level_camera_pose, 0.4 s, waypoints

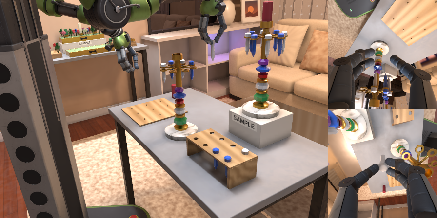R 170 161 1022, 2 100 1, -93 2 -38, 12, tips 0 -15 145, 12 14 147, -12 14 146. L -151 269 1128, 31 94 -14, 43 0 90, 31, tips 0 25 145, 12 -24 147, -12 -24 147. Base. Camera 538, -3 39 92, 100 7 0
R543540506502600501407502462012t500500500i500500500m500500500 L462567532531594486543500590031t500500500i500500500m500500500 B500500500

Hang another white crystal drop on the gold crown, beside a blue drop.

R524539502501600500410501457000t500509496i500491497m500493497 B501501500
